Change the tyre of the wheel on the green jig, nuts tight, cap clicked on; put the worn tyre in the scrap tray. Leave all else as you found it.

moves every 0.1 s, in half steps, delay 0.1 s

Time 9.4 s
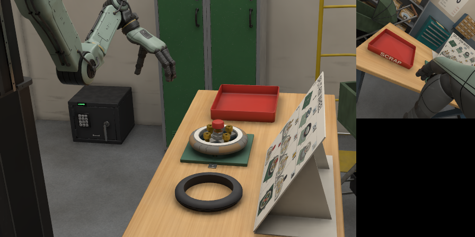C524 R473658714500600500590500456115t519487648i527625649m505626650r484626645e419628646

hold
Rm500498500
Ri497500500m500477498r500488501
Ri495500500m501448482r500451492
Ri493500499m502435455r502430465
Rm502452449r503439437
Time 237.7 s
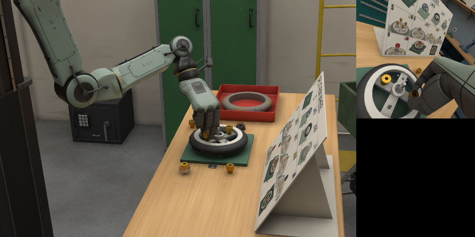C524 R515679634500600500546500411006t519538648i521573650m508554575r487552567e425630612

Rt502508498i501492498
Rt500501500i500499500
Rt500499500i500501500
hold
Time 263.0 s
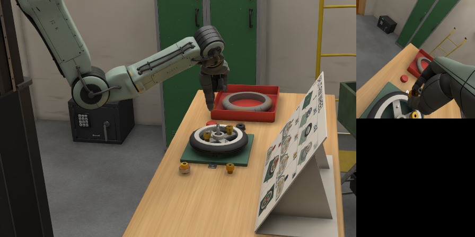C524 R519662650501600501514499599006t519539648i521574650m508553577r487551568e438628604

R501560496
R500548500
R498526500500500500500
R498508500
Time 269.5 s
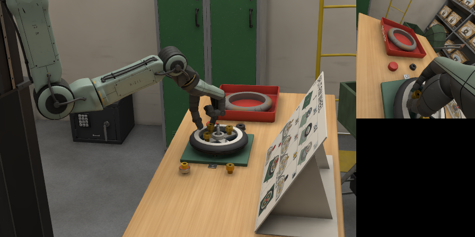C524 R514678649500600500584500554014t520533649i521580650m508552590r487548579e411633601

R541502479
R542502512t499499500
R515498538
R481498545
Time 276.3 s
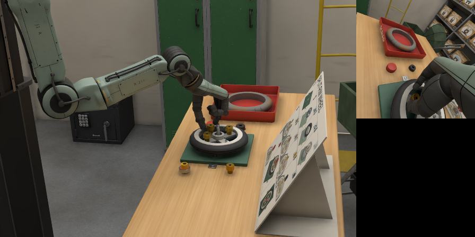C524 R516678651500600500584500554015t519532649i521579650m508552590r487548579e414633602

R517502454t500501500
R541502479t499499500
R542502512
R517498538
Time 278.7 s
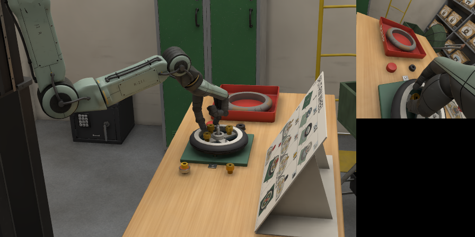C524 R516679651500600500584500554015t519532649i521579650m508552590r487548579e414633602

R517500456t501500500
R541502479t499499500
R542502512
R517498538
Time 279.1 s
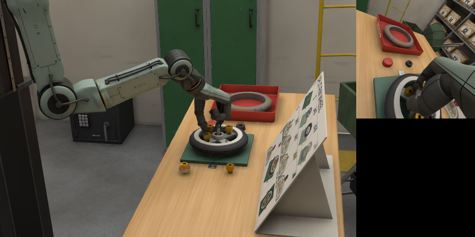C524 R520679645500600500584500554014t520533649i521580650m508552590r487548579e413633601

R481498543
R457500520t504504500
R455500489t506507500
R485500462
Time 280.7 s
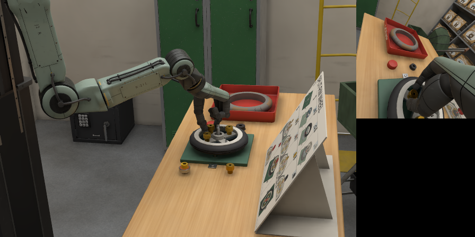C524 R518679648500600500577500564013t520533648i521579650m508552590r487548579e415633601

R500498500500438502500
R500500500500432502500
R502500500502428500500
R502500500502448500500
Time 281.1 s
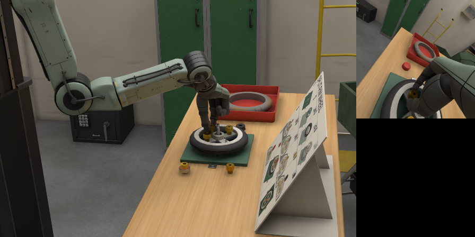C524 R518679648500600500538500593013t520533648i521579650m508552590r487548579e425631602

R500498500500478502500i500501500
hold
hold
hold
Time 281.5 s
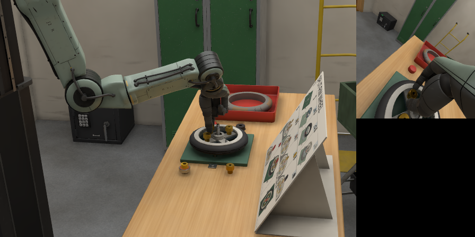C524 R518679648500600500522500598013t520533648i521579650m508552590r487548579e432630603

Rt500503500i500496500
Rt500504500
Ri500495500
Rt499504500i500495500
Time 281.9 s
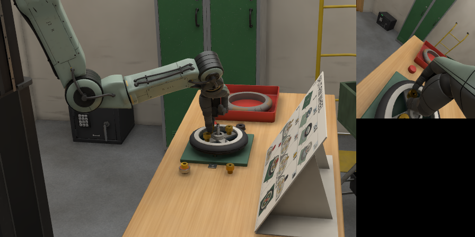C524 R518679648500600500522500598009t520536648i521576650m508552590r487548579e432630603

Rt499499500i500498500
Rt500505498i501494498m500500499
Rt502512496i502487495m500500496r500500497
Rt502520494i503481493r500500496
R500500500500524500500m500500496
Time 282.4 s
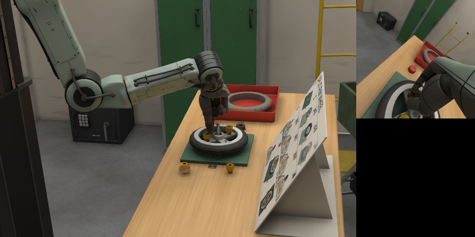C524 R518679648500600500522500598007t519537648i521574650m508553589r487548579e432630603

R498500500500556500500m500500496r500500497
R498500498500570500500t503518494m500500496r500500497
R498500498500568498500m500500496r500500497
R498500500498564498500t506518494m500500496r500501497
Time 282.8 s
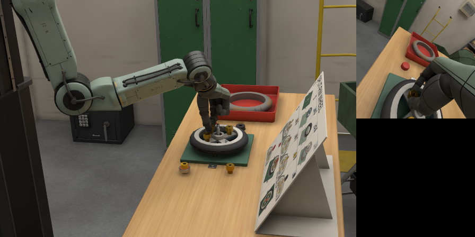C524 R518679648499600500553500585006t517538648i521573649m508553583r487548574e423632602

R500500500498562500500t506518495m500500496r500501497
R500500498500560500500
R498500498500558498500t509518495i503483494m500500497r500501497
R498500500498558498500
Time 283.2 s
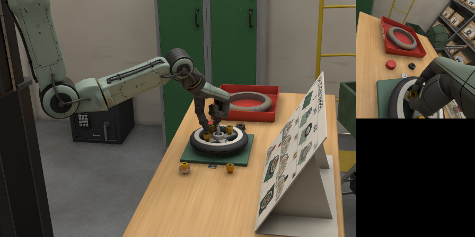C524 R518679648499600500585501552006t515538648i521573649m508553579r487549571e414633601

R498500502498558500500t509518494m500501498r500501498
R498500502500556500500
R500500502500558500500t509518494m500501499r500501499
R500500500498554500500
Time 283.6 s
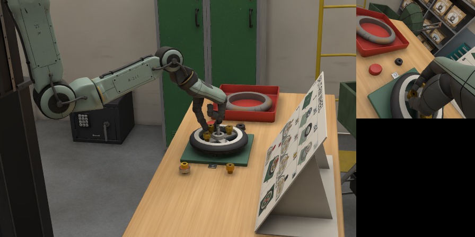C524 R518679648500600501599500512005t516539647i522573649m508554576r487551568e412633602

R500500500498532500500
Rt511518495
hold
Rt513518495
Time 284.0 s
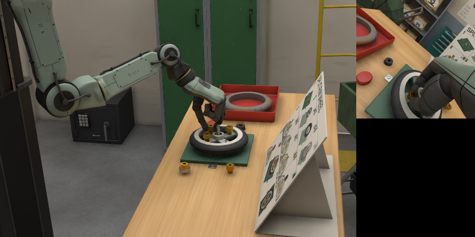C524 R518679648500600500599500487005t514539647i522572649m508554576r487551568e413633604

Rt510513497i501489497
Rt503504499i500497499
Rt499500500i500501500
Rt500499500
Ri500501500
Rt501499500
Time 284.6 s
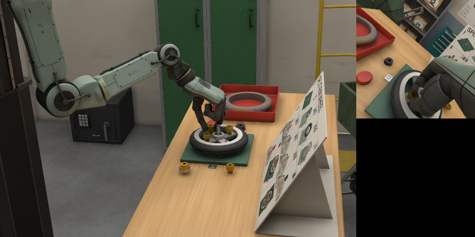C524 R518679648500600500599500487008t514537648i522574650m508554576r487551568e414633604

Rt501497500i500503500
Rt503493500i499506500m500499505r500499504
Rt504494501i498508500m500498508r500499506
Rt504496501i498505500m500498509r500499506
R500494500m500500507r500499507
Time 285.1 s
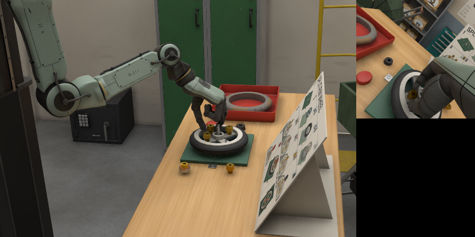C524 R518679648500600500599500487016t516531648i521580650m508553580r487550571e414633604

R500474500t502500500m500500506r500499506
R500452498500498500500t501500500m500500503r500499505
R503436486500492500500m500500503
R508436467500486502500
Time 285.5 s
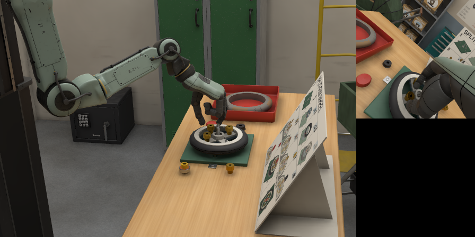C524 R518674648500600500599500487018t519530648i520582650m508552588r487549579e414633604

R516456436500478502500
R523482411500474500500
R525506401500472500500
R525518401500474500500
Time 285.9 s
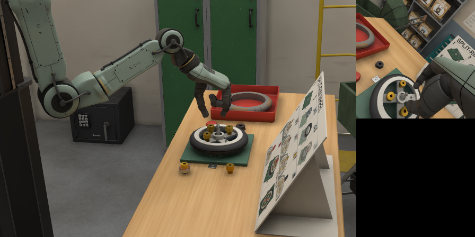C524 R521664635500600500600500502018t519530649i520582650m508552589r487549579e414633602

R525528403500474500500
R524534407500474500500
R524544409498476498500
R520550416498476498500
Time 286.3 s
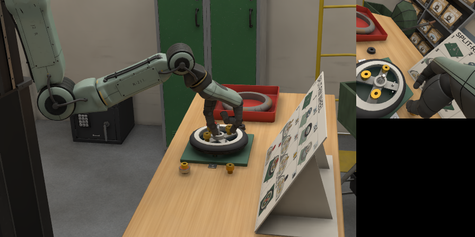C524 R527670614499600501597501523018t519530649i520582650m508552590r487549579e415633599

R514552436498478500500
R510550457498482500500
R506530481
R501508496
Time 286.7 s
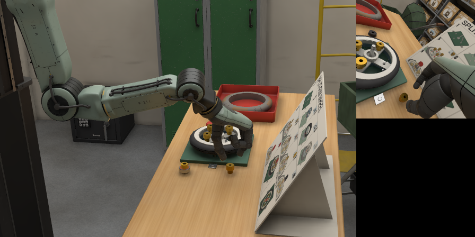C524 R530681599500600500592500539018t519530649i520582650m508552590r487549579e420632596

hold
R498500500500500500500
hold
hold
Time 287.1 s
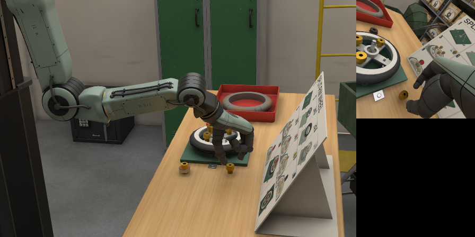C524 R530682599500600500592500539018t519530649i520582650m508552590r487549579e420632596

R496518511
R492534523
R490536519
R496526509
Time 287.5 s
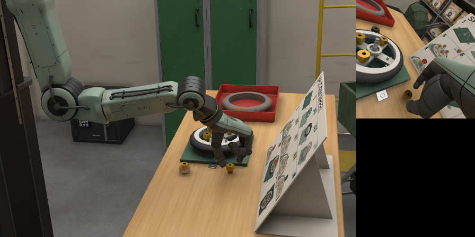C524 R529686601500600500592500539018t519530649i520582650m508552590r487549579e419632597

R500514502
hold
hold
R498500500
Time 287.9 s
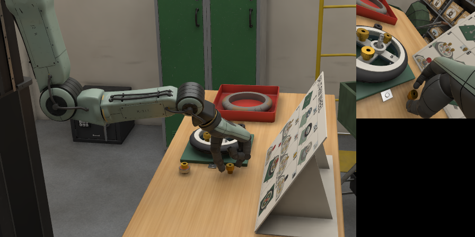C524 R529690602500600500592500539018t519530649i520582650m508552590r487549579e418632597

hold
R500500500
Rt500503500i500498500
Rt500505500i500497500
hold
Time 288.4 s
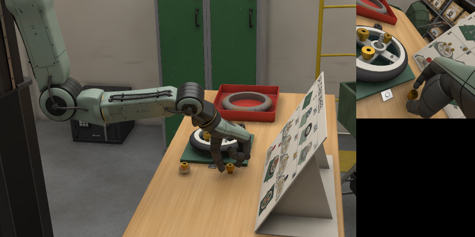C524 R529690602500600500592500539018t519530649i520582650m508552590r487549579e418632597

Rt500504500i500497500
Rt500504500i500497500
Ri500497500
Rt500503500i500497500
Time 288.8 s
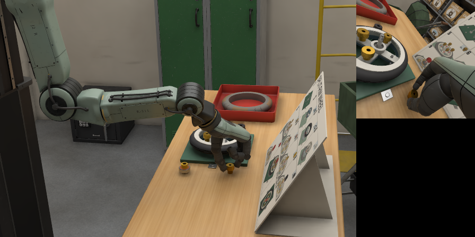C524 R529690602500600500592500539010t519536649i521579650m508552590r487549579e418632597

Rt500504500i500497500
Rt500504500i500497500
Rt500501500i500499500
Rt501505498i501495498m500500499r500500499
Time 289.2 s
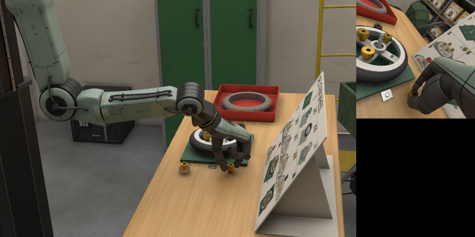C524 R529690602500600500592500539007t519539649i521576650m508552590r487549579e418632597

Rt501511497i502489497m500499496r500500496
Rt501515495i502486496
Rt501514496m500500496r500500496
R500486502500496500500i502486496m500500496r500500497
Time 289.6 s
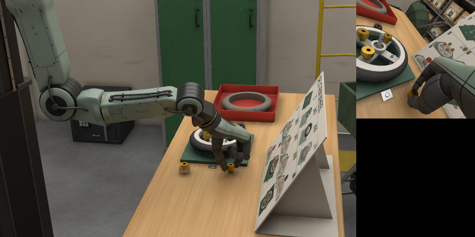C524 R529690602500600500592500539004t520540648i521575650m508552587r487549576e418632597

R501460504500488500500t502514496m500500496r500500497
R501436515500474500500m500500496r500500497
R502424531500458500500m500500496r500501497
R505426548500446500500
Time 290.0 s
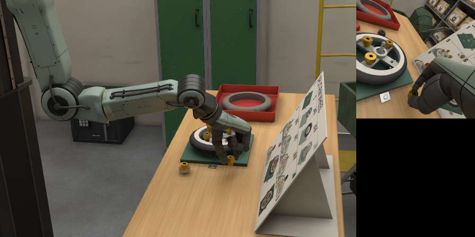C524 R529682604500600500588500548004t519540648i521575650m508552582r487549573e420632596

R505440560500440500500i502487496m500500496r500501497
R506458564500436502500
R506472566500436502500
R506488564502438502500m500502499r500501498
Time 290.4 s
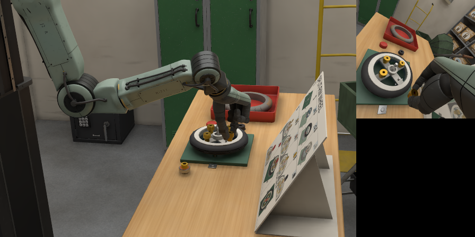C524 R530669616501600499559500581004t519540648i521575650m508552577r487550569e432630596

R504504562502438502500
R503522549502444502500
R502538533502456500500
R501536518502472500500
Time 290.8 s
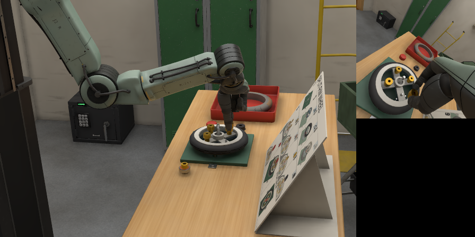C524 R531670628500600499517501598005t519540648i521575650m509554576r487551567e445625598

R499518506502488500500
hold
R498500500500500500500
hold
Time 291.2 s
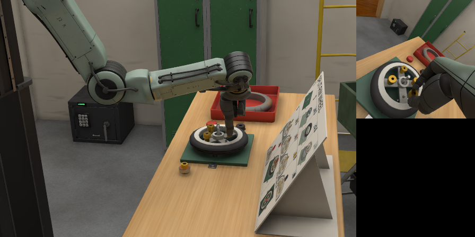C524 R531675631500600500505500600005t519540648i521575650m509554576r487551567e449623599

R496504499
R488512498
R484518499
R490520500
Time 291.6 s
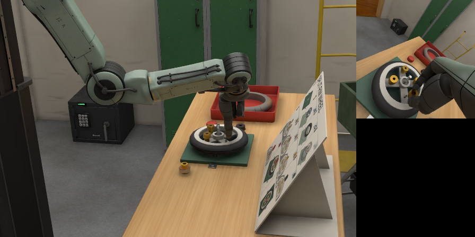C524 R530676630500600500504500600005t519540648i521575650m509554576r487551567e448624599

R498514500500516498500
R502506500500544500500
R500502500500562500500
R498504500500568500500
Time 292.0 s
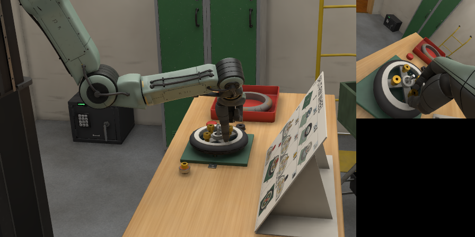C524 R528679630500600500519500598005t519540648i521574649m509554576r487551567e442626599

R500504500498570498500
R500504500498570498500
R500502500500568498500
R500502502500564500500
